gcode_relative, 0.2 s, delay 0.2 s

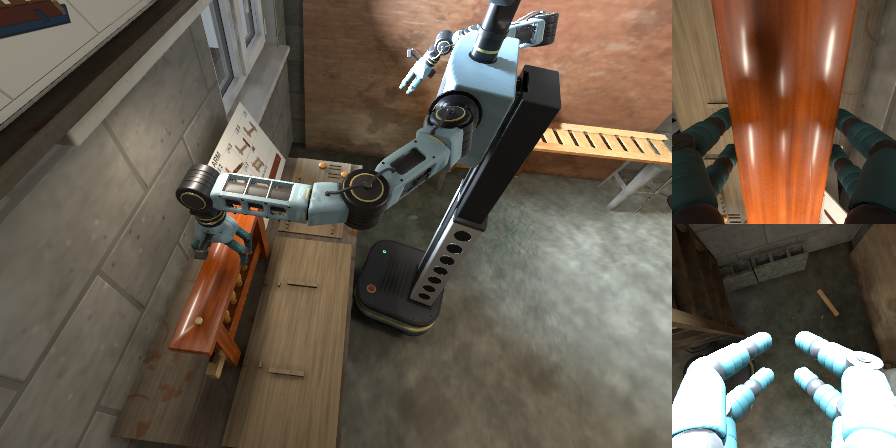R 271 -438 1021, 45 0 -90, 0 -100 0, 19, tips 18 -18 131, 19 18 131, -19 17 131, -19 -17 131. L 475 592 1076, 0 0 -100, 97 26 0, 78, tips 18 47 131, 19 -48 131, -19 -48 131, -19 47 132. Base. Camera 110 890 1742, 18 -58 -80, -93 -37 5

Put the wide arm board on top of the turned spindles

T2 G91 G1 X0.0 Y0.0 Z0.0 A0.0 B0.0 C0.0 S88.8
T2 M100 (thumb) 0.0 5.3 -0.2
T2 M100 (index) 0.0 -5.2 -0.2
T2 M100 (middle) 0.0 -5.2 -0.2
T2 M100 (ring) 0.0 5.3 -0.2
